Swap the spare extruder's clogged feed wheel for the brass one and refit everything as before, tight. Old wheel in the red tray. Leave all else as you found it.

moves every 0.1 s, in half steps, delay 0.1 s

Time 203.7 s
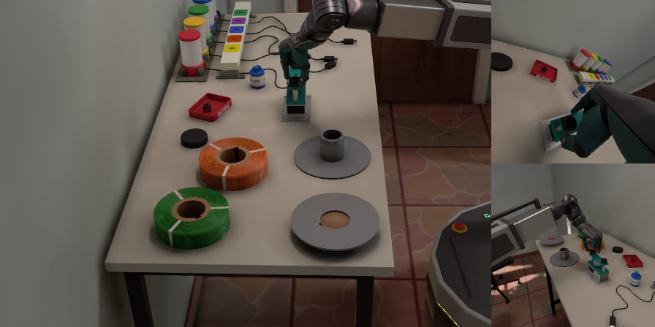C535 R514712639501600500434501575019t515520622i515574623m506535583r492530575l482531566e557667624

R499500503500386500500m500501503l500501502
R499500503499386503500i500498500l500501503
R499500503499386503500t500504500i500491499
R499498503498388501500t500507500i501490499
R496498501498386501500t500510500m500501500
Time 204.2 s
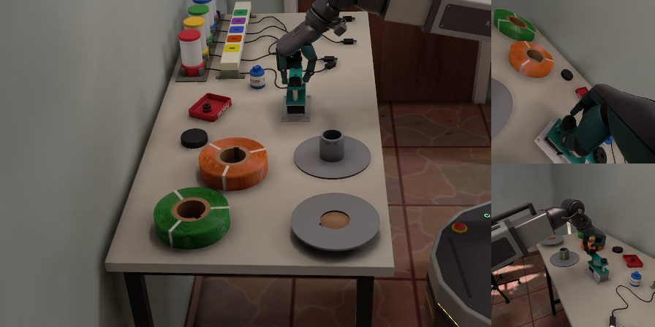C535 R514712639501600501402501482015t515523622i515568623m506536587r492532578l482532570e566667646

R498500501497386499500t500506500i500501500
R499500503497402499500t501504498i501495499m500500499r500499499l501500499
R497500503496432500500t501512495i502486497m500498496r500499496l501499497
R497500503497472499500t500519492i503478494l502499496
R498498501498510501500m500498496r500499496l502499496
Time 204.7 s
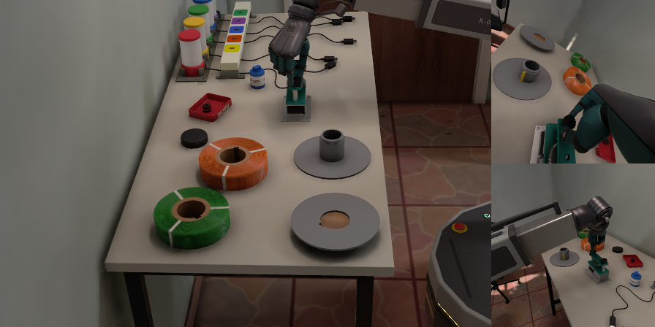C535 R514712639500600500444500417006t518529621i516564622m506535584r492531576l482532568e552667661

R499500503500550500500t499520493i503479494m500498496r500499496l502500496
R499500503499586498500m500498496r500499496l501499496
R499500503499608498500t501520493m500499496r500499496l501499496
R499500503500614500500m500499496r500499496l501499496
R499500503501614502500m500499496r500499496
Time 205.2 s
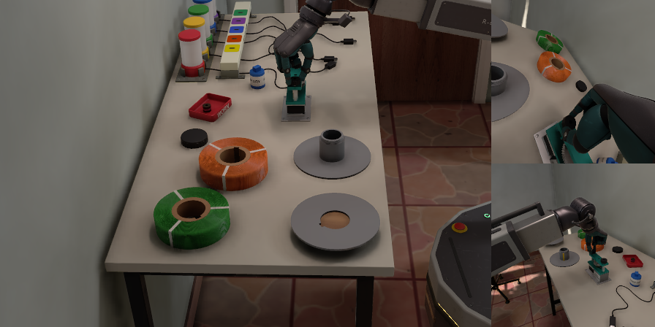C535 R514712639501600500406501467004t516529621i515564622m506533578r492529571l483530562e561667654

R499500503501612502500m500499496r500499496l501500498
R499500503500614500500m500499496r500499496l500501498
R499500503500614500500
R499500503502614499500m500500497r500500497l500501499
R499500503501614497500
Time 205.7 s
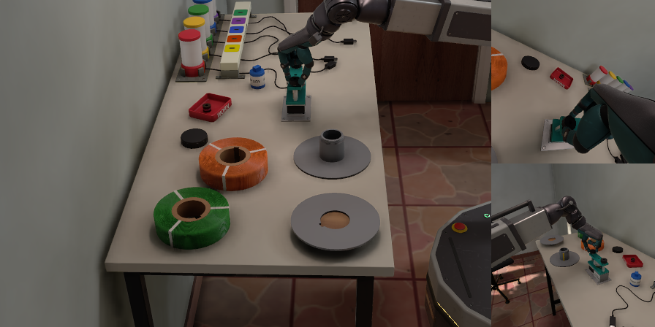C535 R514712639499600499423500563004t516529621i516563622m507532573r492528566l483530558e564667632

R499500503499614498500
R499500503499614498500t503519493i503482495m500501498r499500498
R500500500500596496500t501510497i501491498m500500499r500500499
R500500500500568496500t501500500i500501500m500500501r500500501
R500500500499538496500t501499500
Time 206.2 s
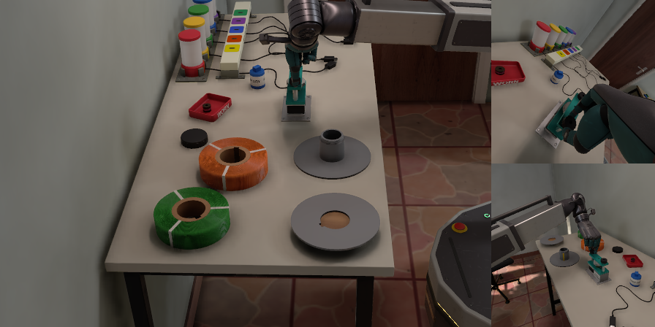C535 R514712639499600500505500600005t515528621i515564622m507532570r492528565l483531557e543666618

R499500503499516496500t501499500
Rt501499500i499500500
Rt501499500i500501500r500500499
R500500500t501495500i499506500m500500502r500500501l500500501
R500500500500498500500t501493500i500508500m500502505r500500503l500499505
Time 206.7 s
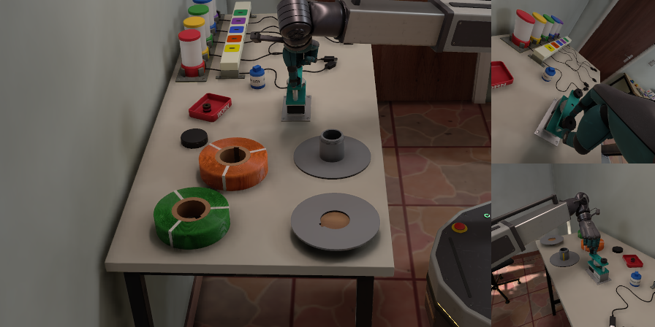C535 R514712639500600500517500599008t515526622i515566623m507532572r492528566l483531557e538666617

R498500501500484500500t500495500i500507500m500501506r499502506l499501509
R498502501500466500500t500498500i500504500m500501504r499502506l500501506
R498502501500436500500m500500507r499502506l500501503
R499500503500406500500m500501506r500500504l500501502
R501500502500390500500m500501505r500501503l500501502
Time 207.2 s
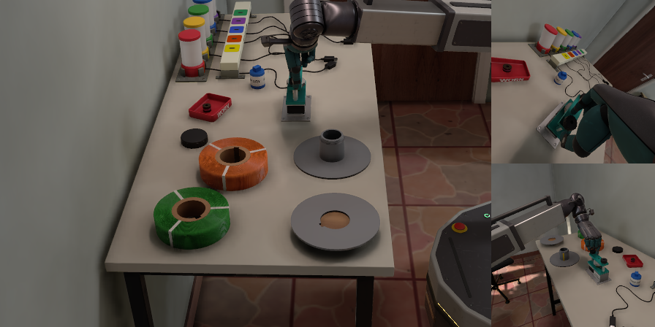C535 R514712639500600500482500598018t515520622i515574623m507533581r491530574l482531565e544666618

R501500502498386501500m500501503r500501503l500501506
R498500501499386503500m500501503
R499498503499386503500m499501502
R499500503499386503500m499501502
R499500503499386503500i500497500m500501501
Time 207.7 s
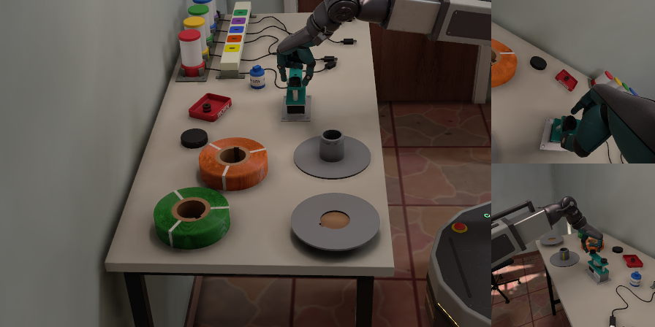C535 R514712639501600500407501536019t515520622i515574623m506535586r491531579l482532570e564667633

R499500503498388501500t500504501i500493500
R499498503498386501500t500508501i500493500
R498498501498386501500t500511500i501493499
R498500501498390501500t500505499i501494499
R497500503497412499500t500501499i499500500
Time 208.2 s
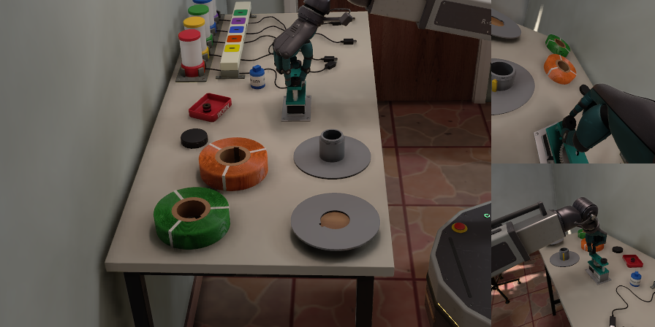C535 R514712639500600501420501439009t516527623i516566623m507536587r491531579l482532570e560667655

R497500503497442499500t499509497i500493499m500500498r500499498l500500499
R499498503497484499500t500518494i502484496m500498496r500499496l501499497
R498498501497522499500t501524491i504477493m500498496l501499496
R498500501499564498500m500498496r500499496l502499496
R498500501500594500500i503478493m500498496r500499496l502500496
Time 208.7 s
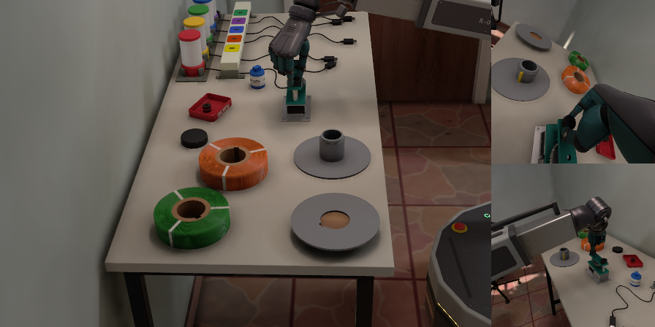C535 R514712639501600500434501425005t516529622i516563622m507534583r492531575l483531567e552667661

R499500503500610500500t503524491i503478493m500499496r500499496l501500496
R499500503500612500500m500499496r500499496l501499496
R499500503501614502500t504524491m500499496r500499496l500499496
R498500501501614502500m500499496r500499496l500500497
R498500501501614502500t505523491m500499496r500499496l500500498
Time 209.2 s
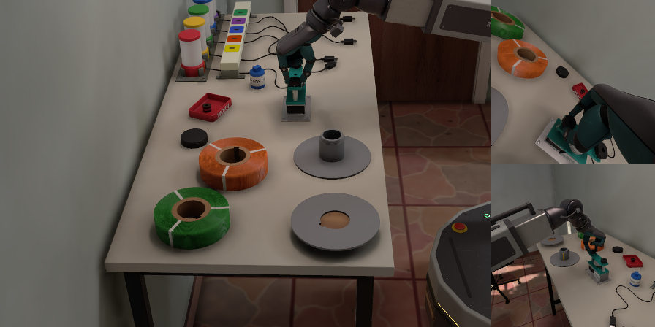C535 R514712639501600499401501513004t514529622i517563622m507532577r492529570l484530560e566667644

R498500501502614499500m500499496r500499496l500501498
R498500501502614499500
R498500501502614499500t506524491m500500497r500500497
R498500501501614497500
R498498501499612498500t505519493i502482495
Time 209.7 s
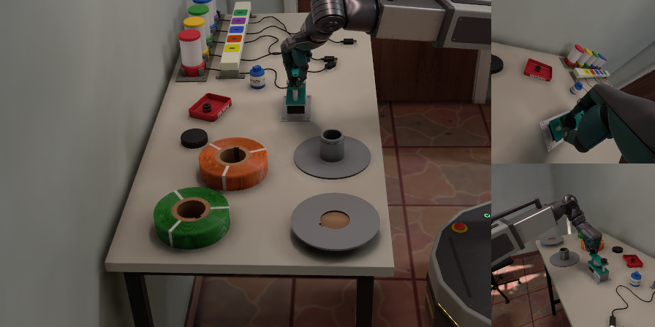C535 R515712639499600499459500591003t515529622i517563622m507531572r492528566l483531557e556667623

R498498501501590497500t501508498i500493499m500500501r500500499
R498500501501558497500t499500500i501500500r500500501
R498500501501516497500t500499500i501500500
R498500501499478498500t501499500
R498500501499436498500t501499500i499500500
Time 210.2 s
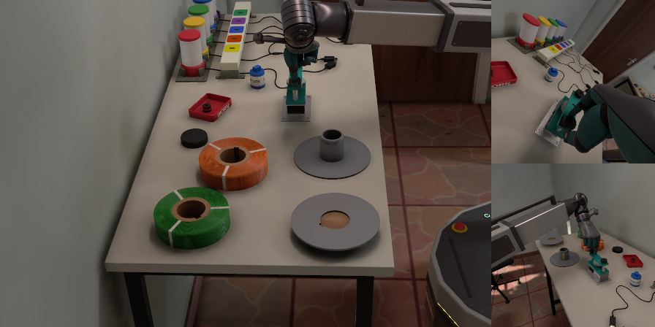C535 R515712639499600500509500600006t513528622i517566623m507532572r492528567l483531557e540666617

R496500501499406498500t501497500i500502500
R499500503500390500500t501493500i500507500m500501503r500500503l500500502
R499500503500386500500i499509500m500502506r500501506l499500508
R500500500501386502500i499507500m500501505l499500505
R498500501499388503500t500499500i499502500m500503510r499503507l499501507
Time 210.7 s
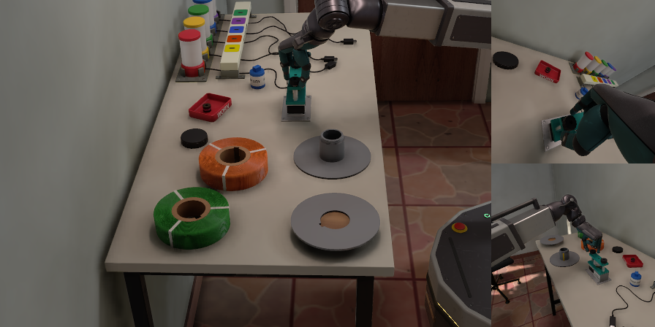C535 R514712639501600500429501570017t515521622i516574623m507533576r492529571l483531562e558667625

R499500503498386501500m500502507l500501506
R499500503498386501500t500503500i499494500m499503507r499502505l500501507
R499500503498388501500t500506500i500491499r500501502
R499500503498388501500t500509500i500490499
R499500503498386501500t500505500
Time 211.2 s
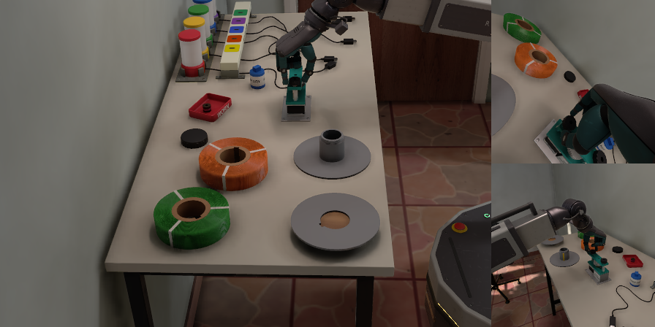C535 R514712639501600501403501476012t515525622i515568623m506536586r491532578l482532570e565667647

R499500503497388499500t500501500i500501500
R497500503497412499500t500507498i501494499m500500499r500499498l500500499
R496500501497444499500t500516494i502484496m501498496r500499496l501499497
R498500501497484499500t501523491i504477493l502499496
R498500501497522499500m500498496r500499496l502500496
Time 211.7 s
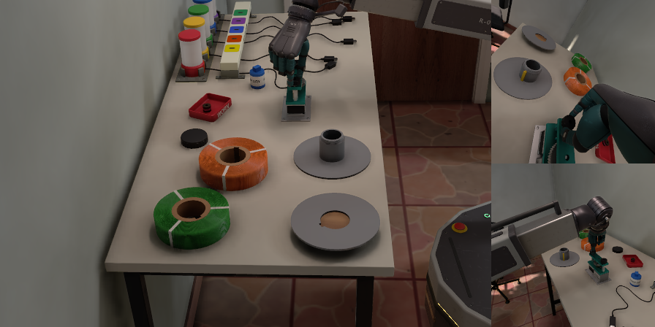C535 R514712639499600501445501417007t517528622i515564622m506535584r491531576l482531568e551667661

R499500503499562498500t500523491m500498496r500499496l502500496
R500500500499594498500m500499496r500499496l501499496
R500500500500610500500t503522492m500499496r500499496l501499496
R499500503500612500500t506522492m500499496r500499496l500499496
R499500503500614500500m500499496r500499496
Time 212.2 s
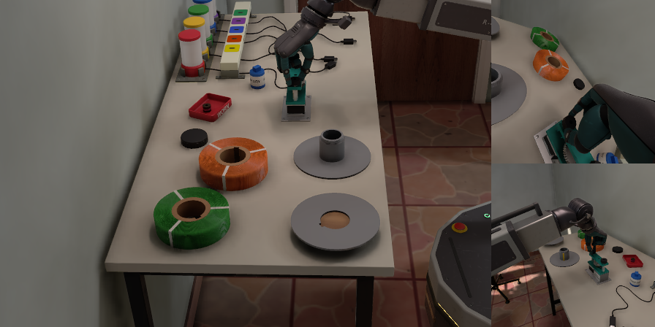C535 R514712639501600500404501472004t511529621i517563622m506533578r492529571l484530561e563667652

R499500503500614500500m500499496r500499496l500500498
R498500501501614502500t507522492m500499496r500499496l500501498
R498500501502614499500
R498500501502614499500t508522491m500500497r500500496
R498500501501614497500
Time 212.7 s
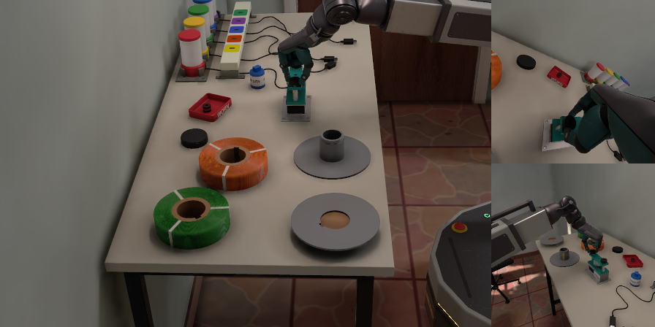C535 R514712639500600499427501568004t513529621i517563622m507532572r492528566l483531557e563667631

R498498501501614497500
R498498501501612497500t506518494i501484496
R498498501501588497500t502507498i500494499r500500499
R498498501499558496500t499500500i501500500m500500501r500500501
R498500501499516496500t500499500i501500500
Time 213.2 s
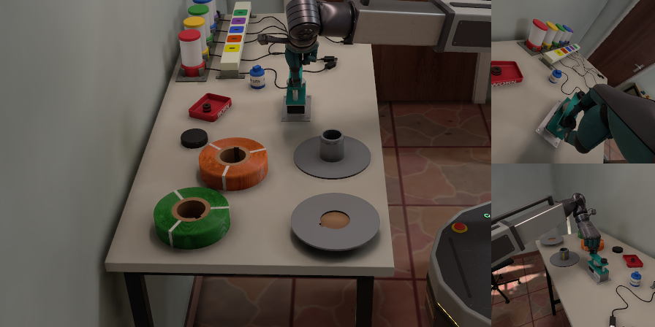C535 R514712639498600500507500600005t512528621i517565623m507532571r492528565l483531557e542666617

R498500501499480498500t501499500
R500500500499444498500i500500499r500500499
R499500503499420498500t503502500i497503500m500504515r499503512l499501513
R499500503500408500500t503505500i498504500l499502514
R499500503500406500500t502505499i499500500r499503508l499502510
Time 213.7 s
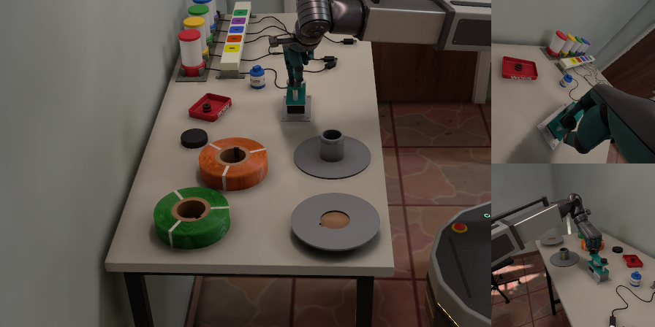C535 R514712639500600499470501595009t514527622i516568623m507533580r492529573l483531564e548666619

R499500503500406500500t501514496i501489498m500501500r500500499l500501501
R500500504501410502500t501521492i503479495m500498496r500499496l501499496
R500500504501426502500t501522491i503480494r500499496
R500500504498448501500t500523491m500498496r500499496l502500496
R500500504498472501500m500499496r500499496l502500496
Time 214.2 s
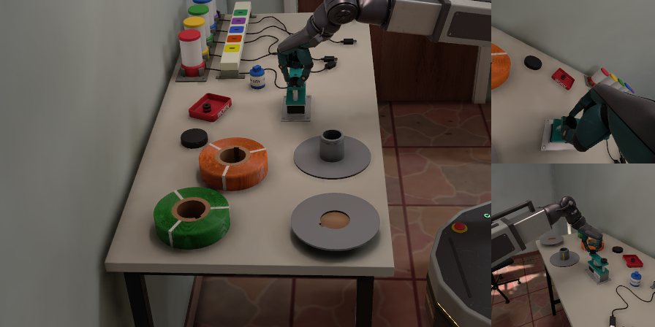C535 R514712639500600500413500549004t518530621i516564622m507534582r491530574l483531565e564667631

Rm500499496r500499496l501500496
R498500505500498500500m500499496r500499496l501499496
Rm500499496r500499496l500499496
Rm500499496r500499496l500500497
R500500504500502500500i502482495m500499496r500500496
